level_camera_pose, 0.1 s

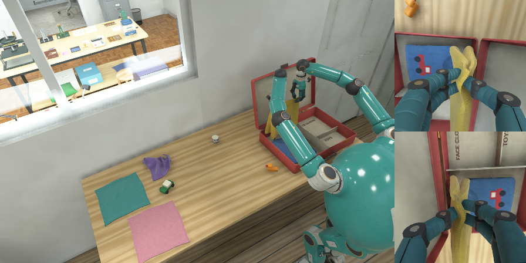R 529 1043 1394, 0 100 1, 47 1 -88, 2, tips 0 -10 145, 12 10 146, -12 9 146. L 386 1048 1316, -1 100 0, -48 0 88, 0, tips 0 11 144, 12 -6 146, -12 -6 146. Base. Camera 1334, -6 67 74, 100 9 0
R632761599500600501547501412002t500500500i500500500m500500500 L596762579499600500452500588000t500500500i500500500m500500500 B500500500

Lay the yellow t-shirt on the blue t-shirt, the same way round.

R632762599500600501547501412000t500529482i500477488m500479489 L596764580499600501452499588000t500473485i500523487m500522487
